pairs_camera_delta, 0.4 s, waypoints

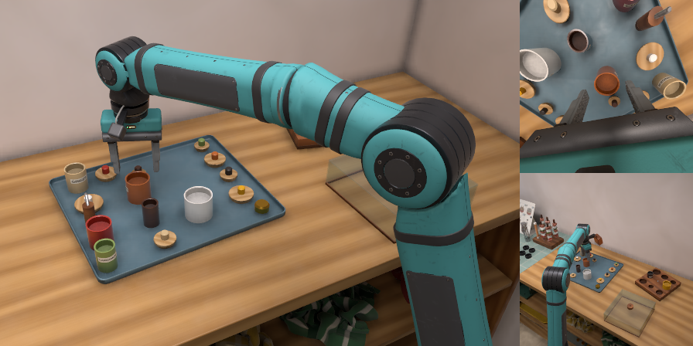R -251 -15 1123, -4 81 59, -99 4 -13, 67. Base. Camera 748, 4 -81 -59

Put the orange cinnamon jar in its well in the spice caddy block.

position x=-3 y=+37 z=+25 | base forward=+0 left=+0 turn_left=+0.0
